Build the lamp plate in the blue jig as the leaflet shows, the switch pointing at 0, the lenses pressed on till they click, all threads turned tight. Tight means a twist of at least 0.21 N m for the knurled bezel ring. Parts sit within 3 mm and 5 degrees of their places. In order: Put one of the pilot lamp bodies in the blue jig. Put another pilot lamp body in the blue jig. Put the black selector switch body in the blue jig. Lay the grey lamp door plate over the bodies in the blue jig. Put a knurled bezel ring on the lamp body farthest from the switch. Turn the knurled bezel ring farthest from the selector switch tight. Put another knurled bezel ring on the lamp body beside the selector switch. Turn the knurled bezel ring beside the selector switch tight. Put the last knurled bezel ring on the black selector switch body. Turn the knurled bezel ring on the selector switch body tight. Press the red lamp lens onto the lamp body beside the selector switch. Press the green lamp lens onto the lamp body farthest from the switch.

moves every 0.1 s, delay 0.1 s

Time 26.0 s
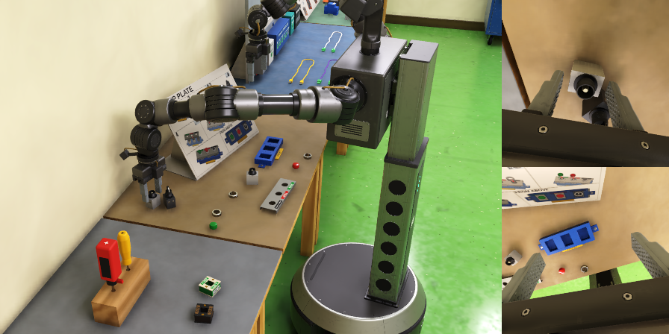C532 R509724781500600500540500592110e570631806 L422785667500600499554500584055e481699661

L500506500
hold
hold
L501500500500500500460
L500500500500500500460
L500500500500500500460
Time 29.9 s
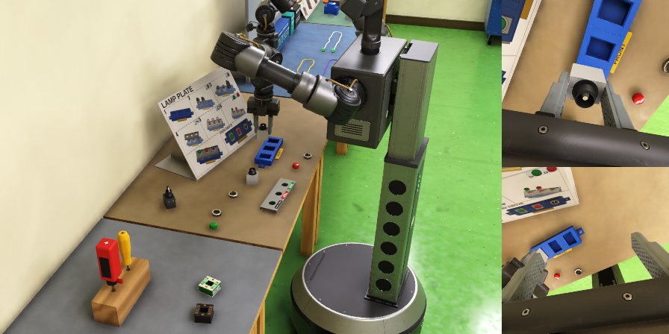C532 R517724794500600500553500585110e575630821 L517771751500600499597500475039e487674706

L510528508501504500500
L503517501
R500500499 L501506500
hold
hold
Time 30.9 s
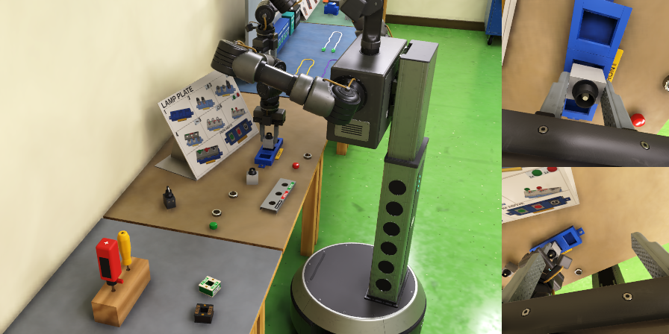C532 R516724794500600500553500585110e575630821 L520780754500600500596500471039e486681712

L500509500
L500511500
L500511500
L500510500
hold
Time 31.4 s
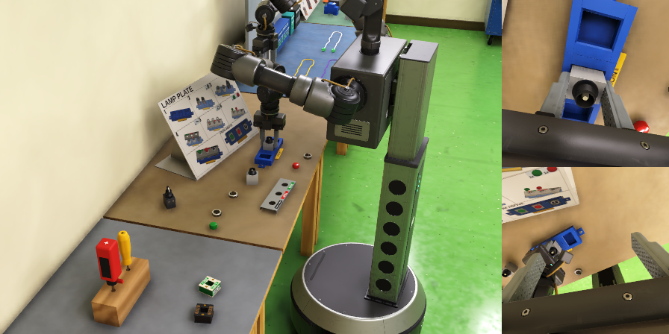C532 R516724794500600500553500585110e575630821 L520785753500600500596500472039e485686714

L500502500
hold
hold
L500501500500501500511
hold
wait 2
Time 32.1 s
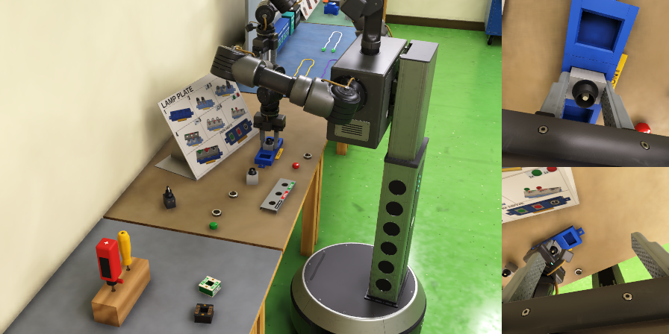C532 R516724794500600500553500585110e575630821 L520785753500600500596500471048e485686714

hold
hold
L500495500
L500487500
L500479500
L500475500
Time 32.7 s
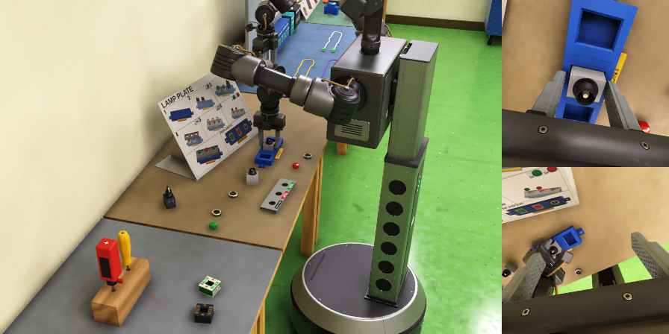C532 R516724794500600500553500585110e575630821 L520782754500600500596500471050e486683712

L499471495500498500500e504474486
L496468487500496500500e504470477
L494473481500495500504
L493486479500494499500
L495497484499495499500
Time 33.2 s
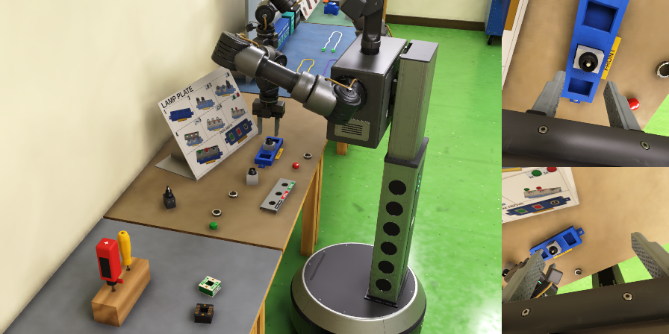C532 R516724794500600500553500585110e575630821 L518768748500600500597500476051e487671701

L497500492
hold
hold
hold
hold
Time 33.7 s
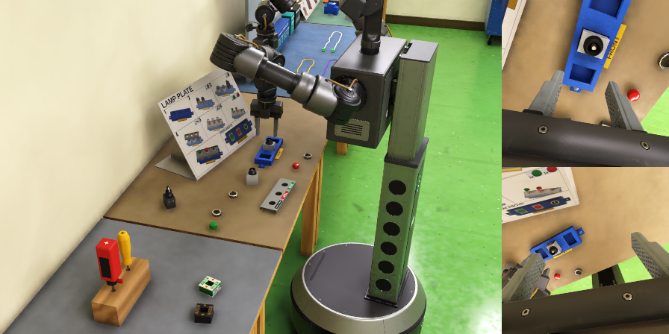C532 R516724794500600500553500585110e575630821 L517768745500600499598500479054e487671700

hold
hold
hold
hold
R500499500 L500501500
R500497500
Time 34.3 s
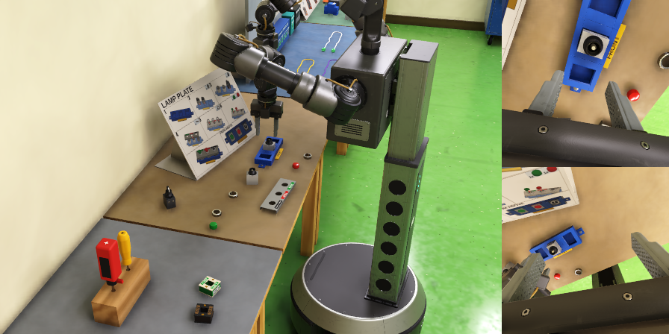C532 R516724794500600500553500585110e575630821 L517768745500600499598500479054e487672700

R500495500e500495499 Le499499502
R500492500e499492500 Le498498503
R500490500e498490500 Le497498504
R500489500e499489500 Le497499504
R500487500e499487500 Le497498505
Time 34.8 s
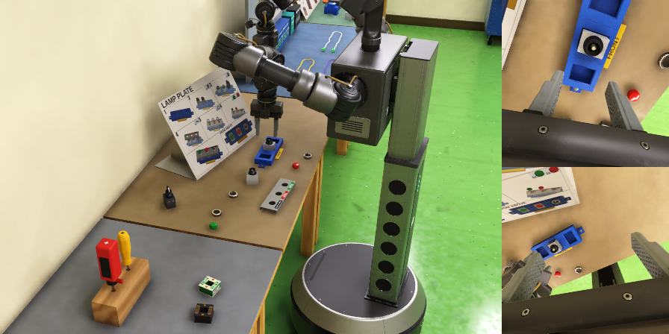C532 R516720794500600500553500585110e575626821 L517768745500600499598499479054e486671701

R501485500e499485500 Le496498505
R501484500e499483500 Le496498505
R500482500e499482499 Le496498506
R500481500e499481499 L500501500e496498506
R500479500e500480500 Le496498506
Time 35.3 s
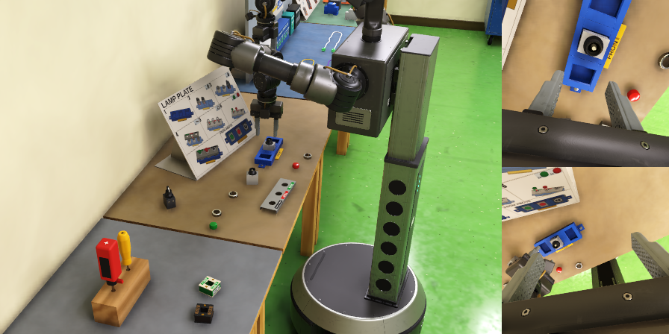C532 R516711794500600500553500585110e575617821 L517769745500600499598499479054e484670704

R500479500e500479500 Le496498505
R500477500e500478500 Le496498505
R501477500e500477499 Le497498505
R501476500e500478500 Le497498504
R500476500e500478499 Le498498504
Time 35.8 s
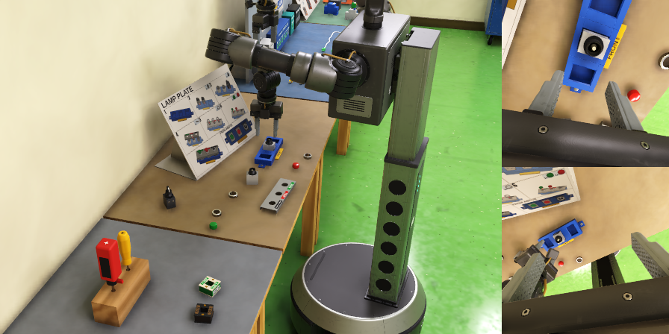C532 R516700794500600500553500585110e575606821 L517769745501600499598499479054e482669707

R500476500e500478499 Le498498503
R500476500e500478499 Le498498503
R500476500e500478500 Le499498502
R500476500e500477499 Le499498502
R501477500e500477499 Le499498502
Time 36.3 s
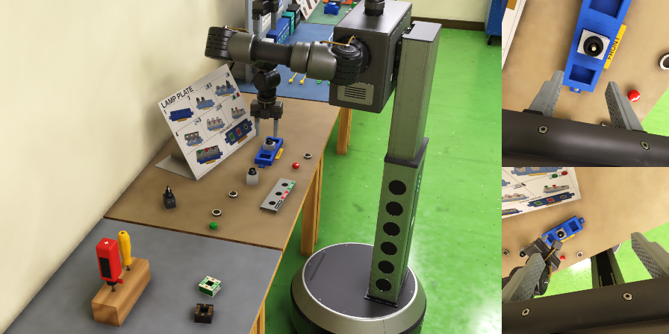C532 R516687794500600500553500585110e576594820 L517769745501600499598499479054e481668708

R501479500e499478500 Le500497501
R500480500e498479500 L500499500e500497501
R500481500e498479500 Le500497501
R500482500e497480500 Le501497501
R500483500e498481501 Le501497500
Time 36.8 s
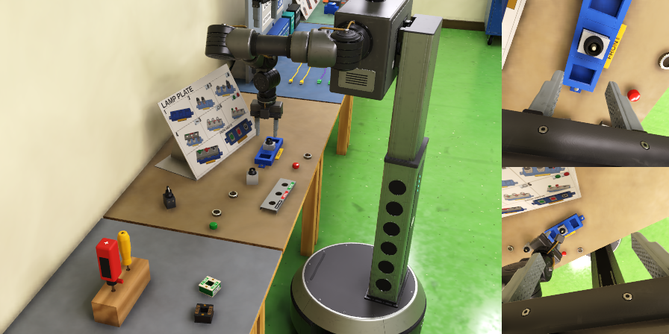C532 R516677794500600500553500585110e575583821 L517768745501600499598499479054e481666709

R500485500e498484500 Le501497500
R500487500e500487500 Le501497500
R500489500e500490500 Le501498500
R500491500e500492500 Le500498500
R500492500e500493500
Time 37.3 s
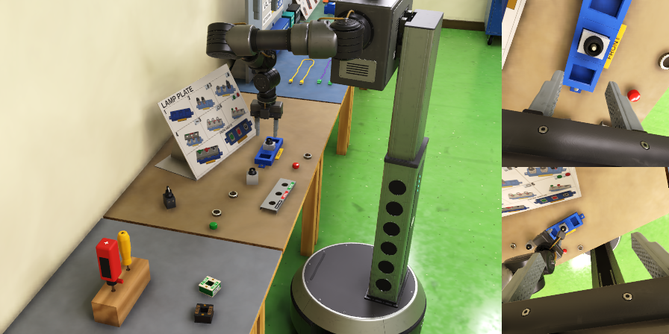C532 R516671794500600500553500585110e575577821 L517769745500600500598499479054e481665709

R501495500e500495499 L500499499
R501497500e500497499
Re500499500
hold
hold
L497500491500499501500
